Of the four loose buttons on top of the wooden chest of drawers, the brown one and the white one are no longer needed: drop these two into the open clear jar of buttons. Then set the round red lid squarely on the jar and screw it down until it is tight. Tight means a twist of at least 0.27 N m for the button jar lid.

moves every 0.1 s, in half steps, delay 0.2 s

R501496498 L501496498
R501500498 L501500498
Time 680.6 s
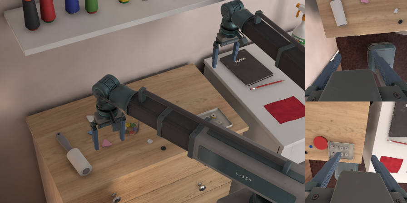C543 R570805624501600500589499546080e581742602 L464805517500600500589500546080e485742503

R503510499e500514500 L503510499e500514500
R503524499e502528501 L503524499e500528500
R503538499e500538500 L503538499e500538500
R501550498e500544500 L501550498e500544500
R501556498e500544500 L501556498e500544500
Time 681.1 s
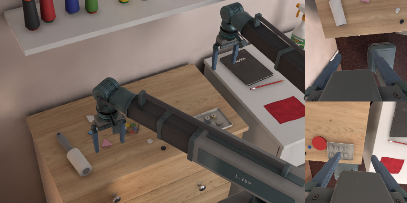C543 R570809624501600500589499546080e581745602 L464809517501600500589500546080e485745503

R501554498e500544500 L501554498e500544500
R503554499e500544500 L501554498e500544500
R503554499e500544500 L503552499e500544500
R501554498e500544500 L503554499e500544500
R501552498e500544500 L503552499e500544500
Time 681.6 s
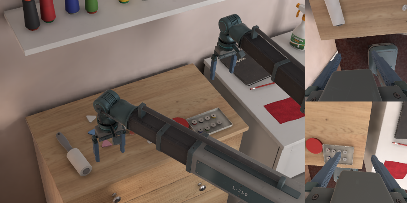C543 R570821625501600500589499546080e581757602 L463821517501600500589500546080e484757503

R501554498e500544500 L501554498e500544500
R503554499e500544500 L501554498e500544500
R503552499e500544500 L501552498e500544500
R501544498e500544500 L501544498e500544500
R501530498e500534500 L501530498e500534500
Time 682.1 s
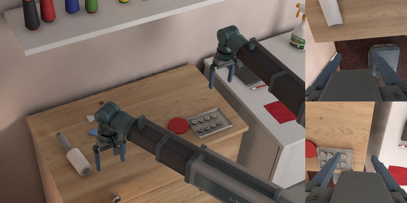C543 R570834625501600500589499546080e581770602 L464834517501600500589500546080e485770503

hold
hold
hold
hold
L503498499
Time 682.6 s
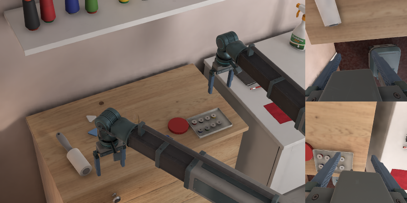C543 R570839624501600500589499546080e581776602 L463839517501600500589500546080e484776503

R503498495 L503498502500500500460
R512498479 L514498515500500500460
R525496461 L525496533500498500460
R538496439500498500500 L537496555500496500462
R548496419 L549496571502496501500
R552498412500498500500 L554496578502496501500
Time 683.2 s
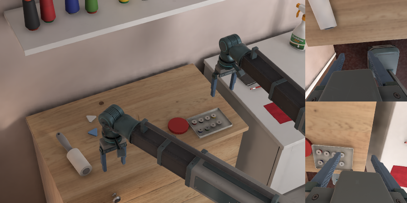C543 R574839617501600500588499547080e586776594 L468839524501600499588500548046e488776509

R552496412 L555496579500496500500
R552496412499498502500 L554496578500496500500
R552498412 L554496578502496501500
R552496412500498500500 L554496578503494499500
R552498412500498500500 L552496577
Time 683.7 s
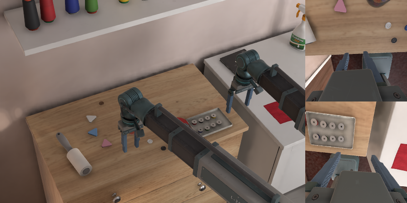C543 R586839595500600500588500548080e597777575 L481839544500600499586501551037e498777524

R552498412500498500500 L552498577500496500500
R550498416 L551496575500496500500
R541498431500498500500 L543496561500496500500
R530498450 L530496543
R515498474 L516498521
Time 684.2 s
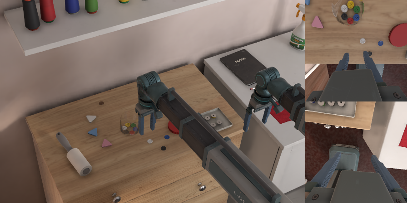C543 R600839572500600501587500549080e611777551 L495839565500600499584501554037e509777542

R505498491
hold
hold
hold
hold
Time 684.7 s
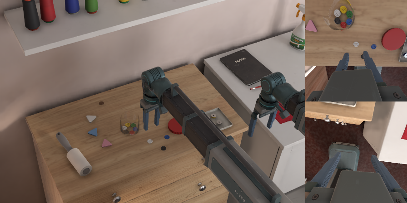C543 R602839567500600501587500550080e615777545 L498839569500600499584501555037e512777548

R502498497
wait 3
R501502498 L501502498
R501514498e499516502 L501512498e500516500
R501530498e499532502 L503528499e500532500
R501544498e499540502 L503544499e500540500
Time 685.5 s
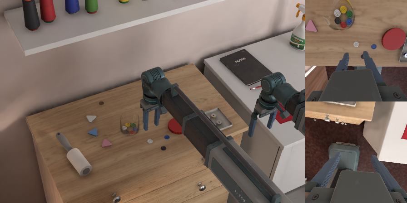C543 R602840567500600501587500550080e615777545 L498840569500600500584500555037e512777548

R501554498e499544502 L501552498e498544499
R501554498e499544502 L501554498e498544499
R501554498e499544502 L501554498e498544499
R501554498e499544502 L501554498e498544499
R501552498e501544503 L501550498e498544499
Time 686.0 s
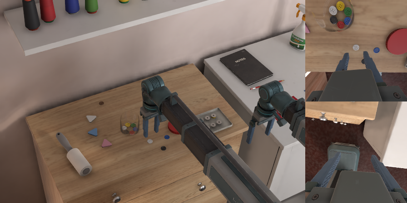C543 R602850567500600501587500550080e615788545 L498851569500600500584500555037e512788548

R501542498e501544503 L501540498e498544499
R501524498e501526503 L501522498e498526499
L501504498
hold
hold
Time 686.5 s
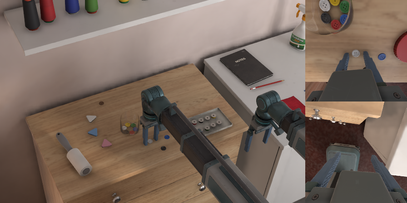C543 R602862567500600501587500550080e615799545 L498862569500600500584500555037e512799548

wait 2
L501498498
R501500498 L501500498
R501502498 L501502498
R501504498 L501504498
R501506498 L501504498
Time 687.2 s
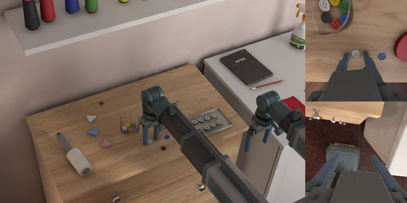C543 R602861567500600501587500550080e615799545 L498862569500600500584500555037e512799548

R500498500e500498500 L501498498e500498500
hold
L499496502500500500500
R501498498
hold
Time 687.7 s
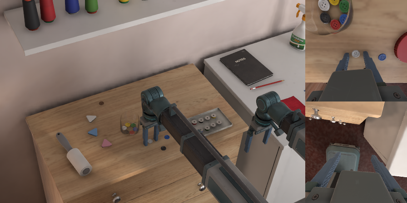C543 R602862567500600501587500550080e615799545 L498862569500600500584500555037e512799548

L497496501502500501463
hold
hold
hold
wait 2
L502496501
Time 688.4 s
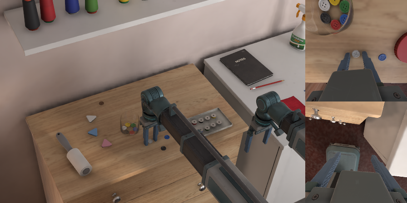C543 R602862567500600501587500550080e615799545 L498862569500600500584500555024e512799548

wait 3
R501496498
R501486498e500488500 L502486501e501488503
R501470498e500472500 L501470498e499472502
R501454498e500462500 L501454498e499462502
R501444498e500456500 L501442498e499456502
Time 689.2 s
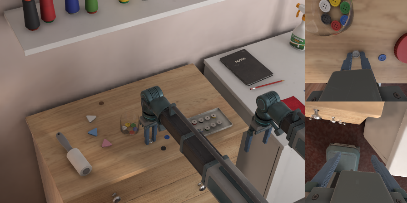C543 R602861567500600501587500550080e615798545 L498861570500600500584500555020e512798548

R501440498e500456500 L501440498e499456502
R501440498e500456500 L501440498e500456500
R501442498e500456500 L501442498e499456502
R501450498e500456500 L501448498e499456502
R501464498e500468500 L501464498e499468502
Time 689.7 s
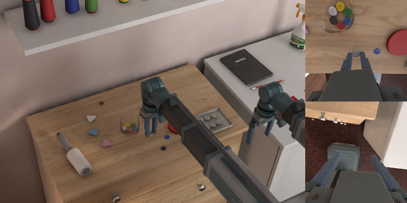C543 R602849567500600501587500550080e615786545 L498849570500600500584500555020e512786548

hold
R501498498
hold
hold
hold
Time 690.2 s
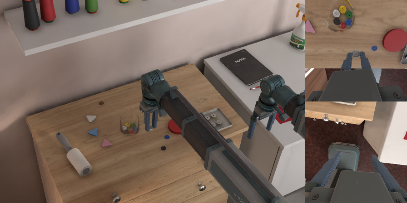C543 R602843567500600501587500550080e615780545 L498843570500600500584500555020e512780548

L489498507
L474498520
L458498531
L446498540
L439498543
L441498541
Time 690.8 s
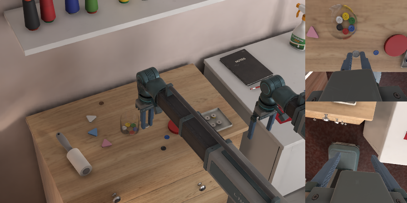C543 R602843567500600501587500550080e615780545 L492843574500600500584500555020e507780552

L453498532
L468496523
L484496511
hold
hold
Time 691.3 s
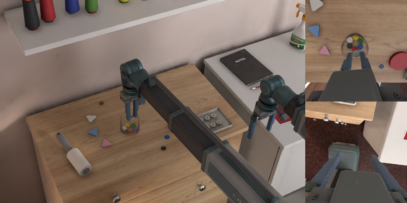C543 R602843567500600501587500550080e615780545 L479843584500600500584500555020e493780563

hold
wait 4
L502496497
hold
hold
hold
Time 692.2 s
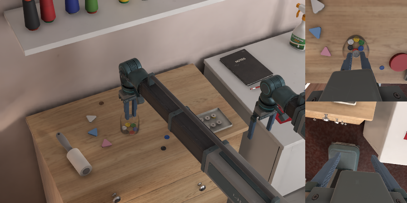C543 R602843567500600501587500550080e615780545 L478843584500600500584500555020e493780563

L501496498500500500516
hold
hold
hold
hold
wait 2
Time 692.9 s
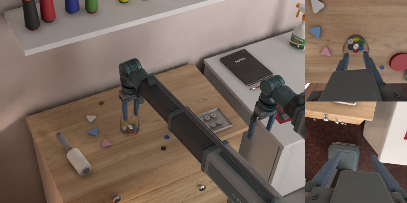C543 R602843567500600501587500550080e615780545 L478843584500600500584500555036e493780563

hold
hold
hold
hold
L485496517502500501500
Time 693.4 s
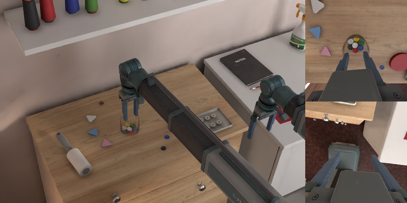C543 R602843567500600501587500550080e615780545 L478843584500600500584500555036e493780563

L469496537503500502500
L449496558507500504500
L437496572509500508500
L431496580509500508500
L430494582510500506500
L430494579510500506500
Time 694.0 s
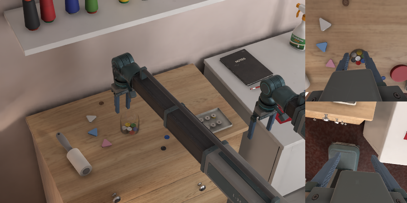C543 R602843567500600501587500550080e615780545 L468843596497600505584500555036e485780572

L433492577510500506500
L446492563509500505500
L462494545506500506500
L481494521
hold
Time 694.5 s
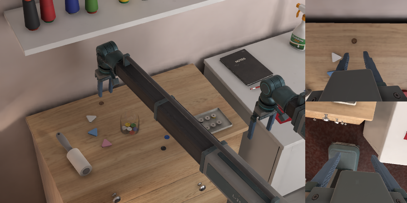C543 R602843567500600501587500550080e615780544 L450842617492599513584500555036e470780589

hold
hold
hold
hold
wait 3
L498494503504498500500
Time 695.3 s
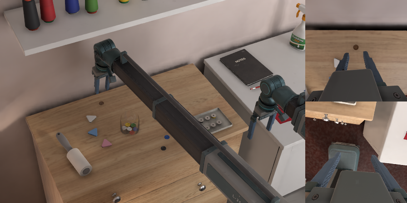C543 R602843567500600501587500550080e615780544 L447842620490599514584501555036e469780591

L494494506508498502500
L495494501
hold
hold
hold
R501502498 L501500498
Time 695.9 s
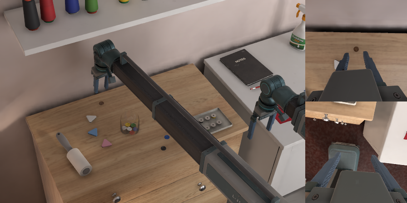C543 R602843567500600501587500550080e615780544 L446841621489598517583499556036e469780590

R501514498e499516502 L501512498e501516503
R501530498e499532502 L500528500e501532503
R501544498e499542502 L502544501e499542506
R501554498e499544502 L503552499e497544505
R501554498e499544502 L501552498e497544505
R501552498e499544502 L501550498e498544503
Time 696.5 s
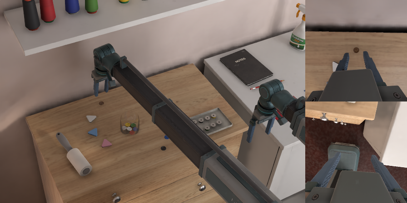C543 R602850567500600501587500550080e615788544 L446849621489598517583500556036e468788590

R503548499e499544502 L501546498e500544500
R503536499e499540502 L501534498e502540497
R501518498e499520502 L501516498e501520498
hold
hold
